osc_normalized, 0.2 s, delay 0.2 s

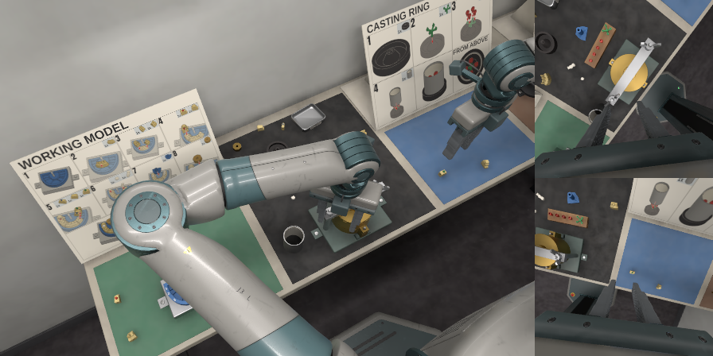R 435 -264 1013, 0 0 -100, 9 -100 0, 38. L 425 63 976, -1 -1 -100, -74 -67 1, 60. Base. Camera 162 344 1810, 45 -20 -87, -47 -88 -4

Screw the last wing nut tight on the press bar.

[0.001, -0.002, -0.001, 0.000, 0.000, 0.000, 0.41, 0.061, 0.010, -0.021, -0.005, 0.003, 0.458, 0.06, 0.000, 0.000, 0.000]
